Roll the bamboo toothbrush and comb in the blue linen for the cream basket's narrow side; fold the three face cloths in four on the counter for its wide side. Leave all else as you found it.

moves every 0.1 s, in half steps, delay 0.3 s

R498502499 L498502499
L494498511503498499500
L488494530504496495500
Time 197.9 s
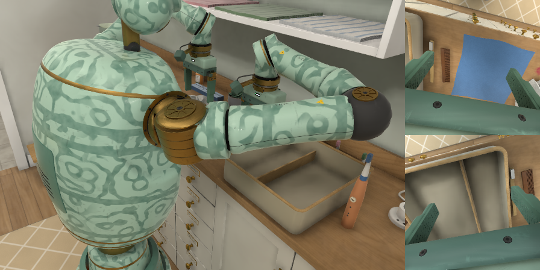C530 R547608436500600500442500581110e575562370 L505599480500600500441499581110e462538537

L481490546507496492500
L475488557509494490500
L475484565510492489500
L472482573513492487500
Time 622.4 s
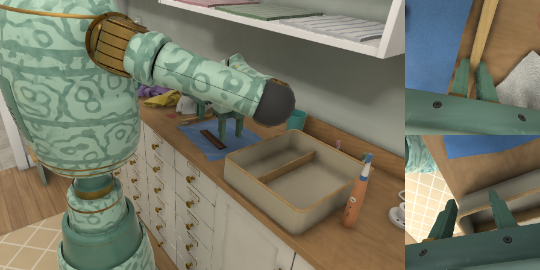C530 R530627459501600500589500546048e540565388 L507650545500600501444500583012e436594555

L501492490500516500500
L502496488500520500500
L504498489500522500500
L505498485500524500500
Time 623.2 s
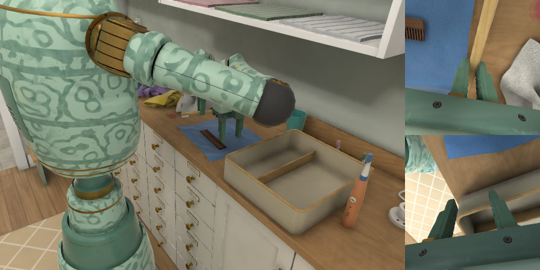C530 R530627459501600500589499546048e540565388 L509644540500600501464499593012e438592555

L509498471500534500500
L510500470500534500500e516502482
L510500470500536500500
L511500466500538500500
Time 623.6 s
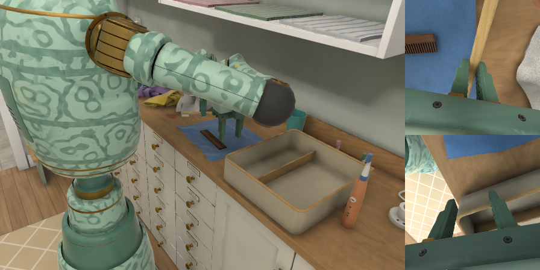C530 R530627459501600500589499546048e540565388 L510642535500600501487499599012e441592553

L510500468500538500500
L510502468500538500500
L510502468500536500500
L511502466500536500500
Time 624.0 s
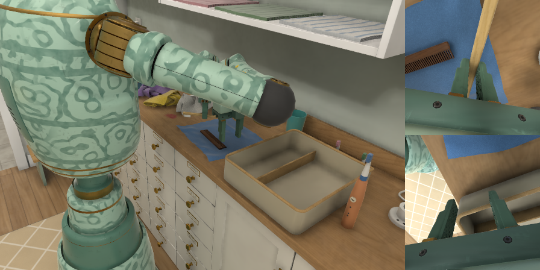C530 R530627459501600500589499546048e540565388 L513642528500600501515499599012e444592548

L509502465500536500500
L510502463500536500500
L510504463501536498500
L510504463501534498500
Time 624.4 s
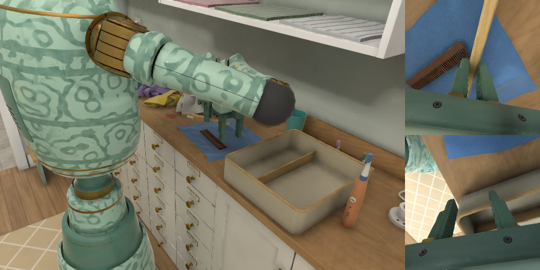C530 R530627459501600500589499546048e540565388 L515642521500600501542500591012e448592544

L509506465500530500500
L507506471500528500500
L507506473498528499500
L505506478498526499500
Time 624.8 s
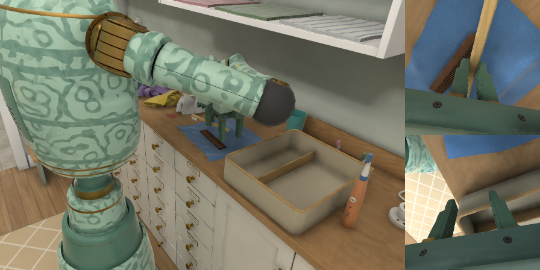C530 R530627459501600500589499546048e540565388 L517642513500600501564499577012e451592539

L504506482500524500500
L504506487500522500500
L504506489500520500500
L502508492500518500500
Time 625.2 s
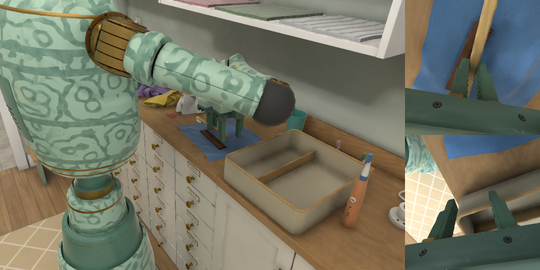C530 R530627459501600500589499546048e540565388 L519643508500600500579500562012e453592536

L501510496500516500500
L501520498
L500528500
L500522500
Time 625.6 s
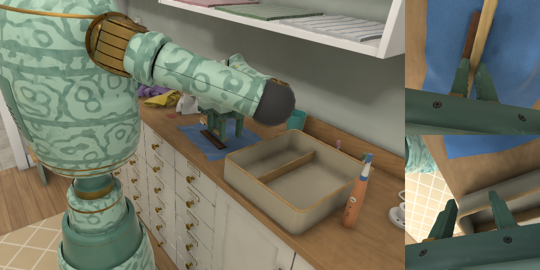C530 R530627459501600500589499546048e540565388 L519644506500600500587500549012e454592535

L500508500501500498500
hold
hold
hold
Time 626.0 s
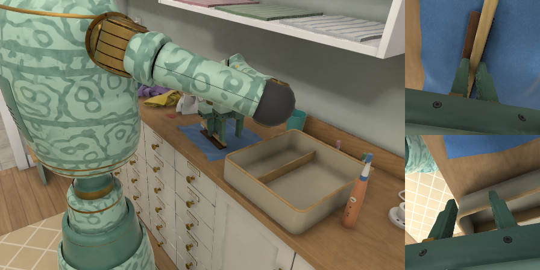C530 R530627459501600500589499546048e540565388 L520648505500600501588500547012e453593534

L500504500
L500508500
L500510500
L500510500
L500510500
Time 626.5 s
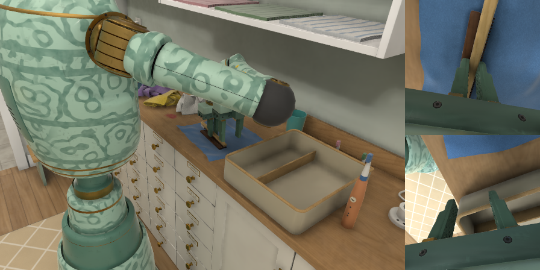C530 R530627459501600500589499546048e540565388 L519649505500600501588499547012e453593534

L500508500
hold
hold
R497506503 L500504500500500500504
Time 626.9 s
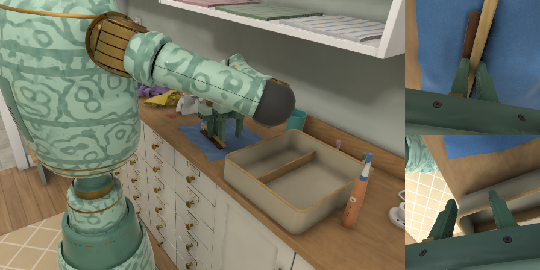C530 R530627459501600500589499546048e540565388 L520650506500600501588499547012e453594533

R493510508 L500502500500500500510
R491512510
R491512510 L500500500
R490514511 L499498497
R487516513500498500500 L500494500500500500503
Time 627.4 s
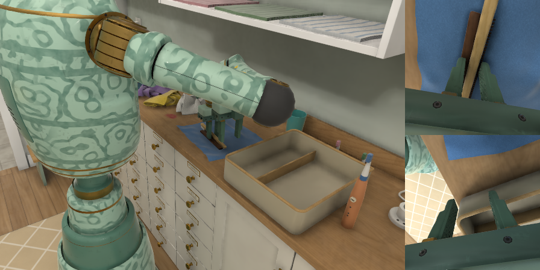C530 R529628460501600500589500546048e540566390 L520651506500600501588499547022e453594533

R485518514 L499480502
R484518516 L496464505500500500503
R484518516 L493466508
R484520518 L487476513500500500506
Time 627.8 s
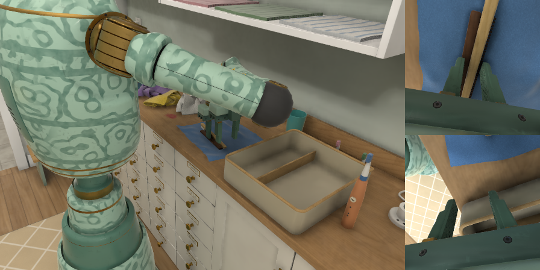C530 R527631463501600499588500547048e540569394 L519649505500600501588500547025e453593534

R486520518 L477486520
R484520518 L464492528499500502506
R484518516 L448496536
R487516513 L436498540500500500505
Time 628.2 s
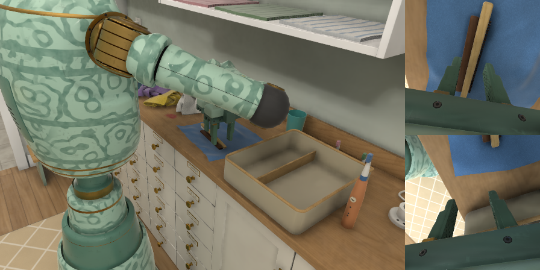C530 R524634467501600499588500547048e540572398 L517642508501600501588499547034e451592539

R490514511 L431498543e442510555
R490512511 L431500543499500502503
R491512510 L437502539
R493510508 L447504533
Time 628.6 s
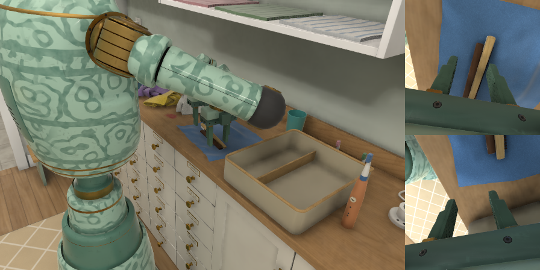C530 R521638470501600499588500547048e540574402 L505640516501600501588499547045e440595550

L469504519
R498504499
hold
hold
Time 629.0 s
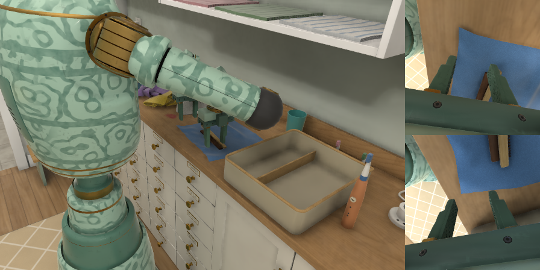C530 R519640472501600500588500547048e539576404 L493640523501600501588499547048e430595558

R499514502 L500514500
R501528503 L500526500
R501538503 L503536499
R501542504 L504540499
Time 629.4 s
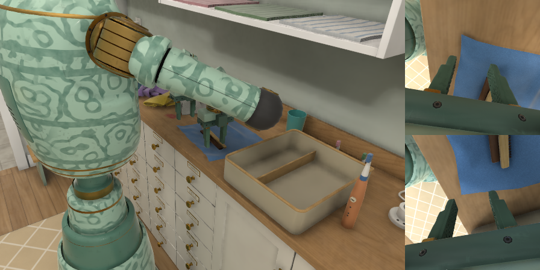C530 R519640472501600500588500547048e539576404 L493640524500600501588500547048e430595558

R499540504 L503538499
R501530504 L500532500
R502518501 L500518500
R500508500
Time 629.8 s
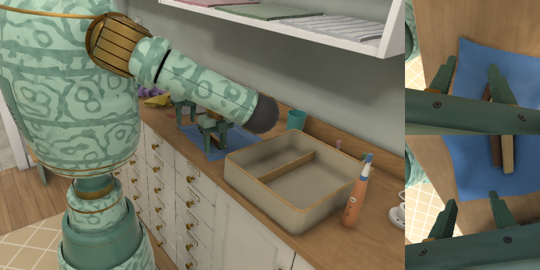C530 R519648473501600499588500547048e537580405 L493648524500600500588500547048e429599555

hold
hold
hold
R500504500 L500506500
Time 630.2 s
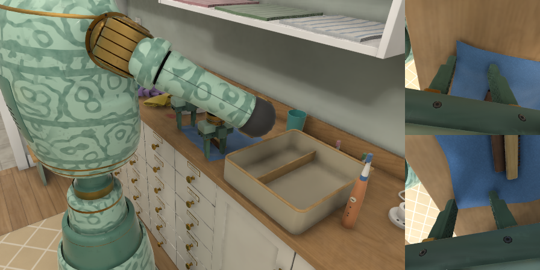C530 R519651473501600500588500547048e537581405 L493651524500600500588500547048e428600554

R500506500 L500508500
R500510500 L501510498
R500510500 L500510500
R498510499 L500508500500500500497
R498508499 L500508500500500500509
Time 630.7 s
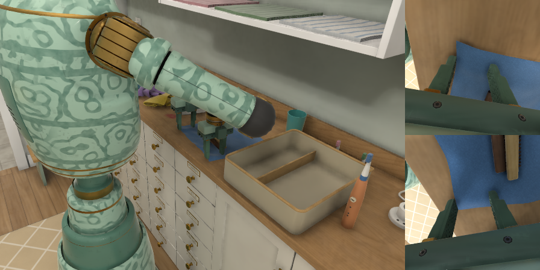C530 R519652473501600500588500547048e536582405 L494652523500600500588500547048e428600554

R500506500500500500497
R500502500500500500496 L500502500
hold
hold
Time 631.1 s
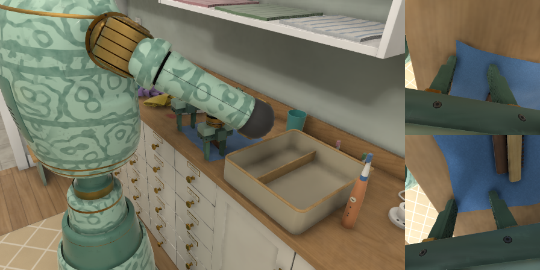C530 R519653473501600500588500547045e536582405 L494653523500600500588500547047e428600553

hold
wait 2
R500502500500500500503
R500504500 L500504500
R500506500 L500506500
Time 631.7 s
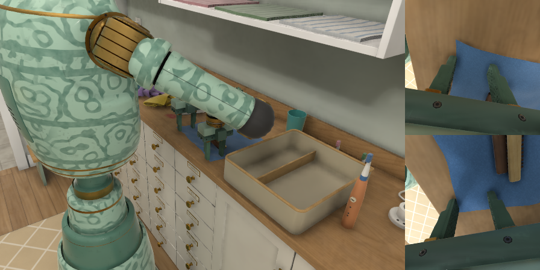C530 R519653473501600500588500547044e536582405 L494653523500600500588500547047e428600553

R498508499 L498508499
hold
L500508500500500500500
hold
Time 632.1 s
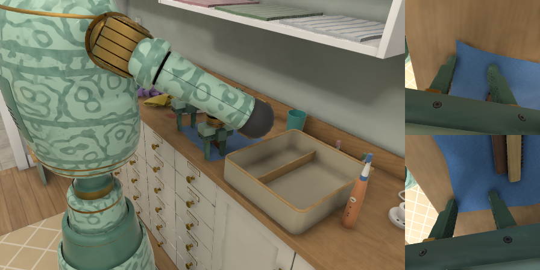C530 R519653473501600500588500547047e536582405 L494653523500600501588500547047e428600553

hold
R500508500500500500494 L500508500500500500494
R502508501 L502508501
R504506501500500500494 L504508501500500500494
R506508502 L505508504
R508508502501500498494 L505508504500500500494
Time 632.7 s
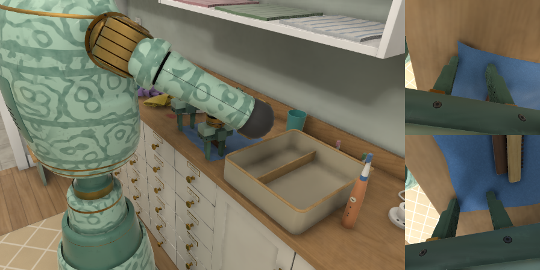C530 R519654473500600499588500547041e536582405 L494653523500600501588500547041e428600553

R508506502 L505506504
R507508504500500500494 L505508504500500500494
R507508504 L505508504
R506508502500500500494 L505508504500500500494
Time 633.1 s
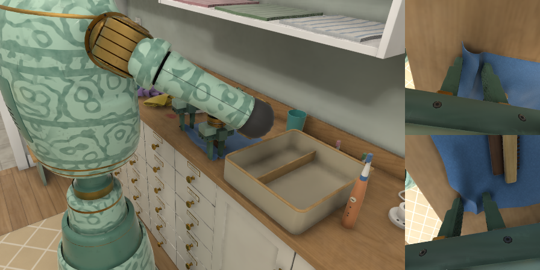C530 R520654474500600500588500547029e536582406 L495653524500600500588500547030e429600553

R506506502 L505508504
R506508502499500497494 L505508504500500500494
R507508504 L505508504
R508508502500500500496 L503508503500500500496
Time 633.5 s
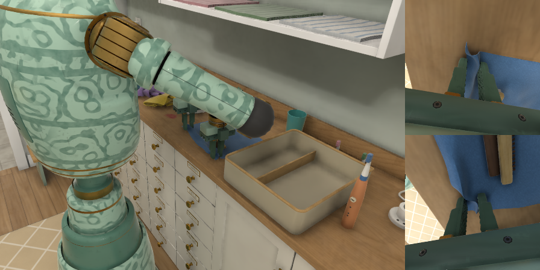C530 R521654474500600500588500547018e536582406 L496653524500600500588500547018e430600553

R508508502 L505508504
R506508502500500500497 L505508504500500500497
R506506502 L505508504
R506508502 L503508503
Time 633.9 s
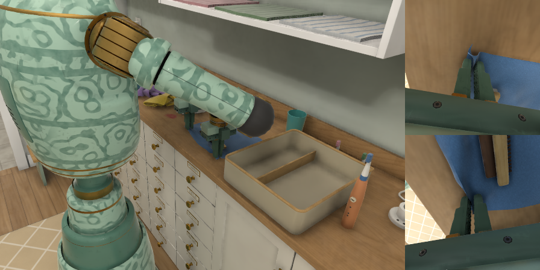C530 R522654475500600500588500547007e536582407 L497653525500600500588500547007e430600553

R506508502 L503508503
R504508501500500500497 L501508503502500501497
hold
L502508501500500500500
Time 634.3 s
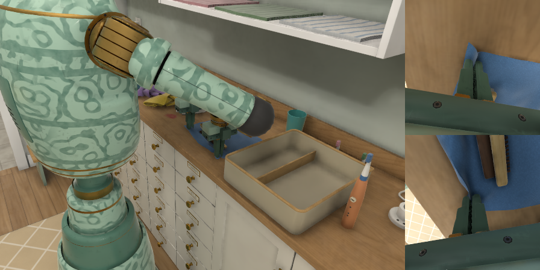C530 R523654475500600500588500548002e536582407 L498653526500600500588500547002e431600553

R502506501501502498504 L502508501500500500504
hold
R503508499500500500500
hold
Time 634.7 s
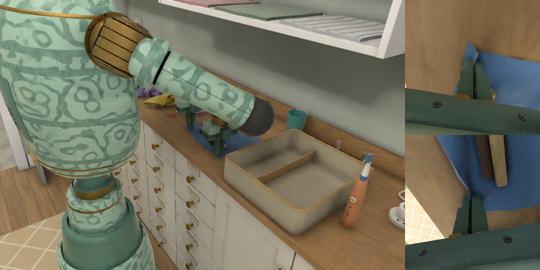C530 R523654475500600500588500547002e536582407 L498653526500600501588500547002e431600552

hold
hold
R502502501497500503500 L499504502497500503500
R504498501496500507500 L502498501496500507500
R505492504494500511500 L504494501494500511500
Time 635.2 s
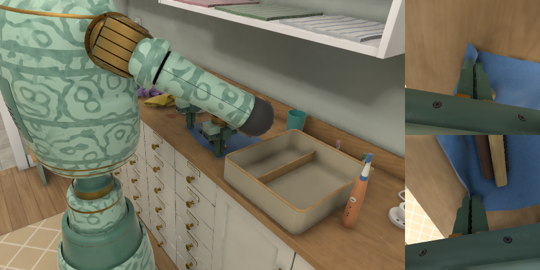C530 R523654475500600500588500547002e536582407 L498653526500600501588499547002e431600552

R504488501494500513500 L504490501494500513500
R503490503493500515500 L506490502491498514500
R504492506491500514500 L508490502491498516500
R508492507491500516500 L507494504490500518500
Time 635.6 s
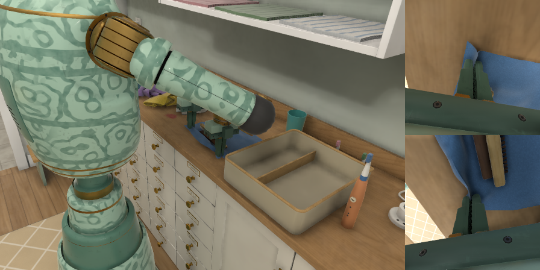C530 R524652476494600496588507547002e537580409 L498651526494600497588506547002e434598552

R509492505489500520500 L509494505490500518500
R509494505489500520500 L511494506489500520500
R511496506490500518500 L513496506489500520500
R511500506492500518500 L513498506490500518500
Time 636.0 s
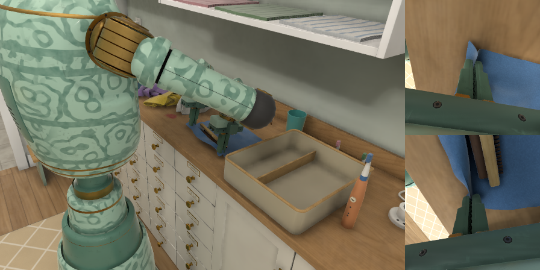C530 R525650477484598491587518547002e538579412 L500649527484598491586519547002e439595551

R511500506492500518500 L511500506493500515500
R511500506491500514500 L511502506494500513500
R511502506493500510500 L511504506494500513500
R509504505494500511500 L509504505494500511500
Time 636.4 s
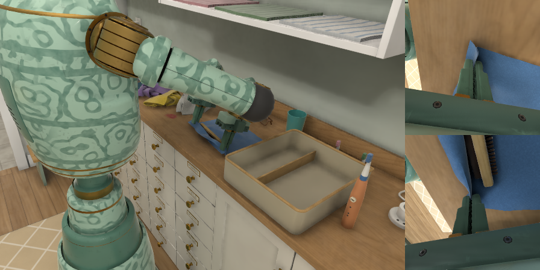C530 R528649478468593483582536544002e538577420 L502648528468593483582536544002e450589546

R507502504495500509500 L507502504496500507500
R504502501
R500502500499500502500 L502502501499500502500
hold
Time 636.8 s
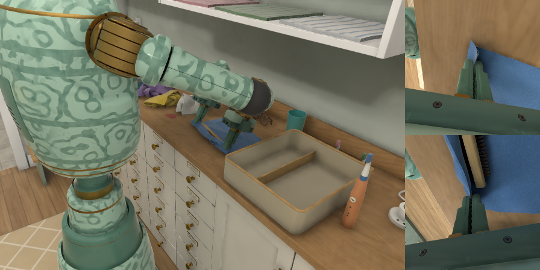C530 R530649479461590478579545542002e537577424 L504648529461589479578545543002e455586541

hold
hold
L500504500
R502500501 L502502501
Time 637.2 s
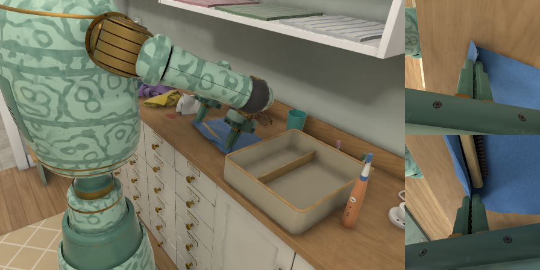C530 R531649479459588477578547542002e537577426 L505648529459588477578547542002e457584539

R504500501499500502500 L504500501499500502500
R505498504499500504500 L508498502499500504500
R509498505497500503500 L511500506499500504500
R511498506497500503500 L513500506499500504500
R512500508499500504500 L513500506499500504500
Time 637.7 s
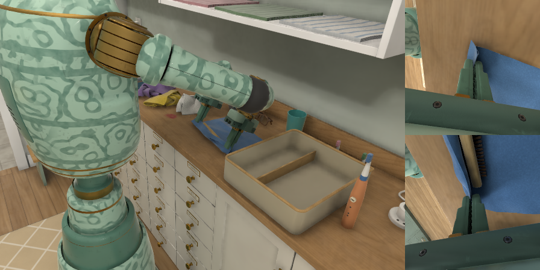C530 R531648480457588477577548541002e536576427 L506647530458588477577548542002e459583537

R512502508499500504500 L507502504499502502500e534460454
R513502506 L503502503e516480478
R509502505499500502500
L501504503
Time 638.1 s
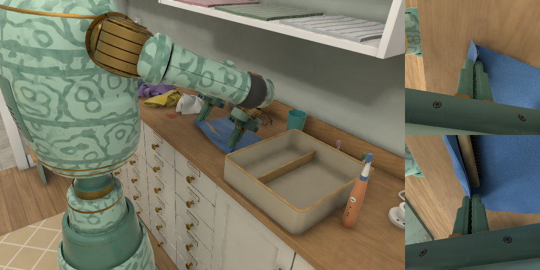C530 R534648481455586476576551541002e536576430 L507647531455586475575551541002e465577530

hold
L502502501
hold
hold
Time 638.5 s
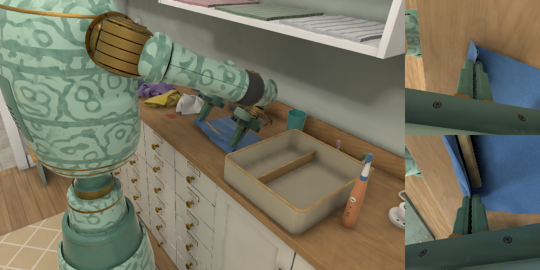C530 R535648482454585475575552540002e535575434 L508647531455586476576551541002e467575527

hold
L501504503
hold
hold
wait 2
